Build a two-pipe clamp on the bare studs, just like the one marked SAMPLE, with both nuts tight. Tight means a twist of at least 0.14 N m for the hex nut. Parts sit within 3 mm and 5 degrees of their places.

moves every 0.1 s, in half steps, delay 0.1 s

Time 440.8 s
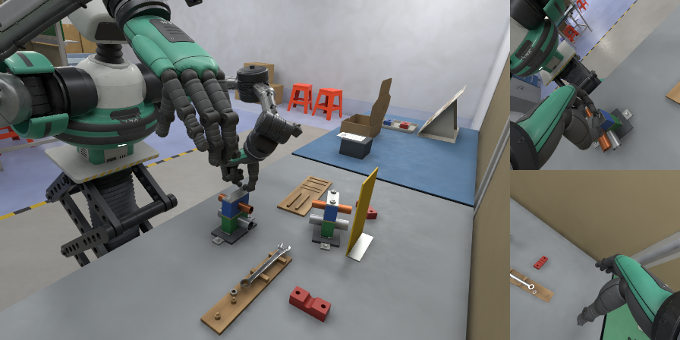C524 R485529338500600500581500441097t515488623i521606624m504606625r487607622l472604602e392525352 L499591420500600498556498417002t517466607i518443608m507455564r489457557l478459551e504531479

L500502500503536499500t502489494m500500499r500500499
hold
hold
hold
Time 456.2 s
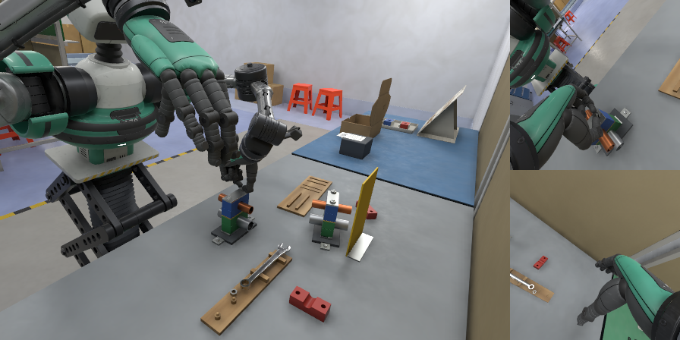C524 R485529338500600500581500441097t515488623i521606624m504606625r487607622l472604602e392525352 L499592420499600499547499412003t518467607i519442608m506455563r489457556l478459552e503530477

hold
hold
L501502498501498498500t500493496i501507497
L501502498501494498500t500498499i500502499
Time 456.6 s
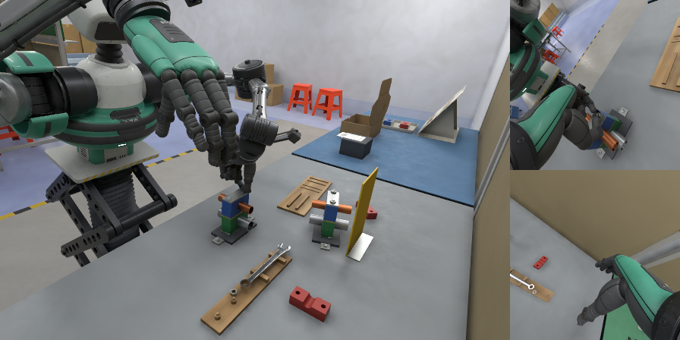C524 R485529338500600500581500441097t515488623i521606624m504606625r487607622l472604602e392525352 L499592420499600499542499409003t518467607i518442608m506455563r489457556l478459552e502530477

L501502498500486496500t500501500i500499500
L501502498500474496500t500502500
L501500498501450498500t500503500i500497500
L503498499501426498500t500503500i500497500e514504528
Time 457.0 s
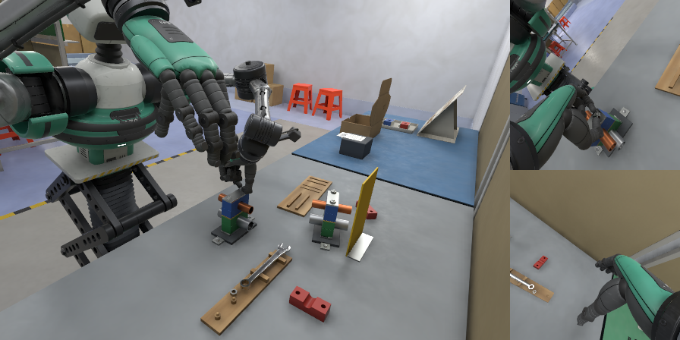C524 R485529338500600500581500441097t515488623i521606624m504606625r487607622l472604602e392525352 L499592420500600499561499421006t518468606i518441608m506455563r489457556l478459552e503531479

L504498500500406500500t500505500i499493500m500501502r500501502l500500501
L503498499500396500500t500502500i499495500m500501505e525500566
L503500499500392500500m500500506r500502506l501502505
L504498500500390500500m500500506r500500504l500501503e523492594
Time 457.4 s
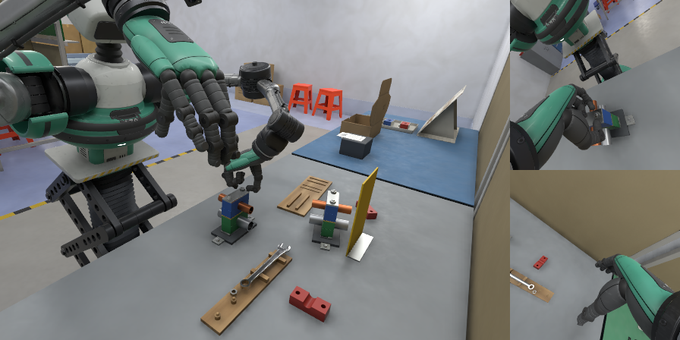C524 R485529338500600500581500441097t515488623i521606624m504606625r487607622l472604602e392524352 L500592419501600500596499474012t518472606i518435608m506456567r490458558l478459553e507532487

L504498502500390500500m500501505r500500503
L504498502498390499500m500501504r500500502l500500502e509484601
L503498503498390499500
L501498503497392501500m500500502r500500502e492466591
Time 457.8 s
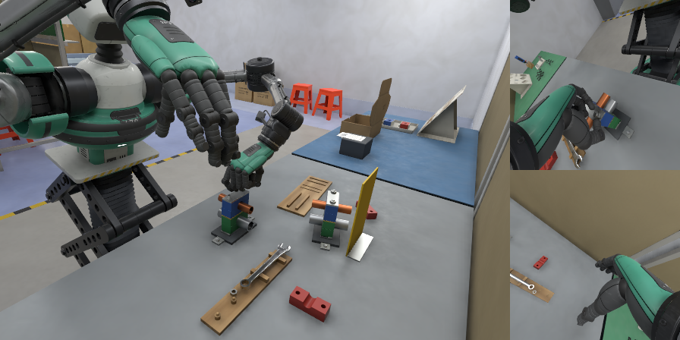C524 R485529338500600500581500441097t515488623i521606624m504606625r487607622l472604602e392524352 L501592420501600501578499562011t518472606i517434608m506456573r490459563l478460557e510528513

L501498503497400501500r500500502l501500502
Re498500499 L499498502498408499500e482442545
L499498502500420500500e477426518
L499498502500434500500r500501501l500501501
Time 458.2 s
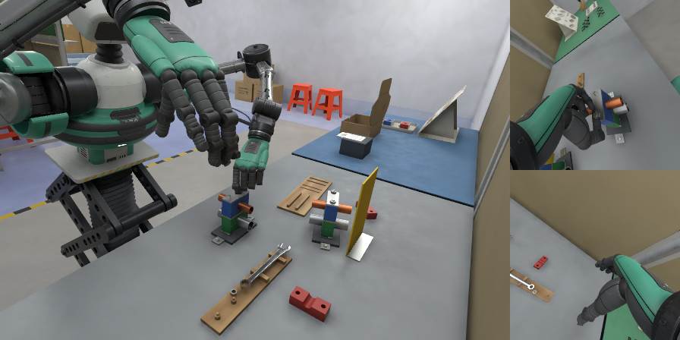C524 R485529338500600500581500441097t515488623i521606624m504606625r487607622l472604602e392524352 L501592420500600500521500598011t518472606i517434608m506457574r490459565l479460559e506516523

L499498502500442500500
L499500502500444500500e481452485
L499500502500440500500e494486493
Re504506500 L499500502502432501500e510520498
